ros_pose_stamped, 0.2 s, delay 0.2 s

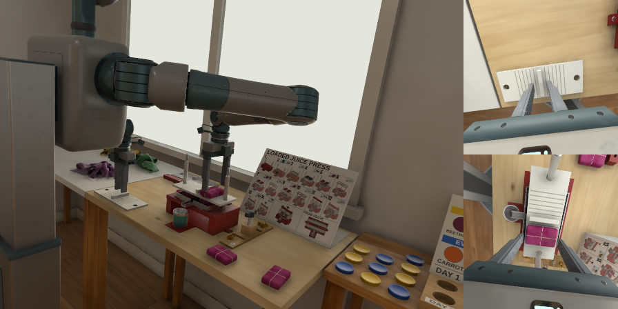R 462 -195 156, 0 0 -100, 100 -1 0, 93. L 326 203 49, 0 0 -100, 0 -100 0, 34. Base. Camera -417 -927 542, 78 59 -22, 62 -77 11
right_pose: {position: {x: 0.4624, y: -0.1946, z: 0.1561}, orientation: {x: -0.710, y: -0.705, z: 0.001, w: 0.000}}
right_gripper: {position: 0.0929}
left_pose: {position: {x: 0.3259, y: 0.2032, z: 0.0485}, orientation: {x: -1.000, y: -0.001, z: -0.002, w: 0.000}}
left_gripper: {position: 0.0345}
base: {forward: 0.0000, left: 0.0000, turn_left: 0.000}

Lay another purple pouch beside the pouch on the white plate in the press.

right_pose: {position: {x: 0.4428, y: -0.2899, z: 0.1720}, orientation: {x: -0.697, y: -0.717, z: 0.001, w: 0.001}}
right_gripper: {position: 0.1019}
left_pose: {position: {x: 0.3257, y: 0.2025, z: 0.0488}, orientation: {x: -1.000, y: -0.001, z: -0.002, w: 0.000}}
